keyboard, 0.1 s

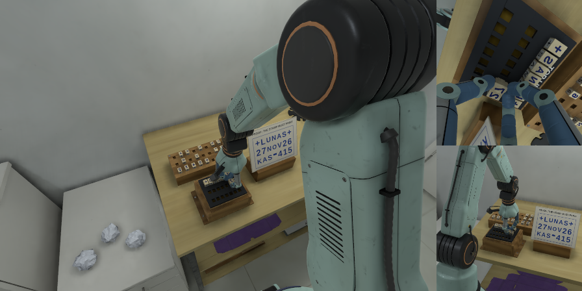R 37 600 414, -3 100 6, -41 -6 91, 12, tips 0 -30 146, 6 2 147, -6 2 147. Base. Camera 705, 0 73 69, 100 0 0

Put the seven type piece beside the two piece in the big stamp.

> x3
